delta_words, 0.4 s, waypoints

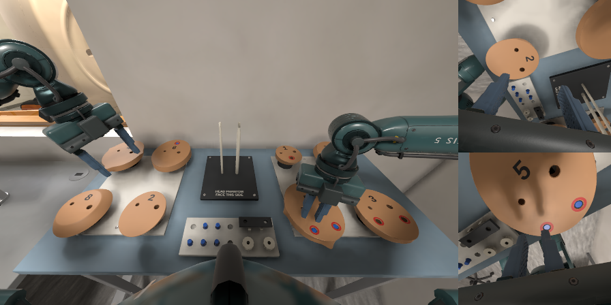R 199 351 187, -7 98 -19, 94 0 -34, 20. L -263 252 272, 25 97 0, 49 -13 86, 70. Base. Head 0 40. Camera 458, 0 64 76, 100 0 0

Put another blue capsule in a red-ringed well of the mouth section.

R left 148 away 10 tipaway 7 tipright 2 L right 0 tipaway 0 B500500500
